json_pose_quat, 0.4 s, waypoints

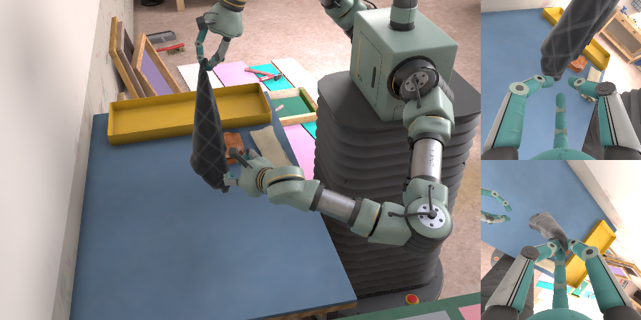R 549 82 418, 41 -3 -91, 21 -97 13, 0, tips 0 -7 148, 8 5 149, -6 2 148. L 511 227 187, 30 -83 -46, -34 -55 77, 27, tips 0 22 147, 18 -10 147, -19 -11 147. Base. Camera 619 1151 961, -10 -78 -62, -98 16 -5
{"right": {"position": [0.549, 0.082, 0.418], "rotation": [0.041, 0.970, 0.116, 0.207], "gripper": 0.000, "thumb": [0.000, -0.007, 0.148], "index": [0.008, 0.005, 0.149], "middle": [-0.006, 0.002, 0.148]}, "left": {"position": [0.511, 0.227, 0.187], "rotation": [0.471, 0.851, -0.077, 0.219], "gripper": 0.027, "thumb": [0.000, 0.022, 0.147], "index": [0.018, -0.010, 0.147], "middle": [-0.019, -0.011, 0.147]}, "base": [0.000, 0.000, 0.000]}

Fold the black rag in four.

{"right": {"rotation": [0.028, 0.978, 0.016, 0.205], "gripper": 0.017, "thumb": [0.000, 0.011, 0.137], "index": [-0.017, -0.010, 0.132], "middle": [0.016, -0.009, 0.131]}, "left": {"position": [0.508, 0.209, 0.182], "rotation": [0.466, 0.854, -0.073, 0.220], "gripper": 0.028, "index": [0.019, -0.011, 0.147]}}
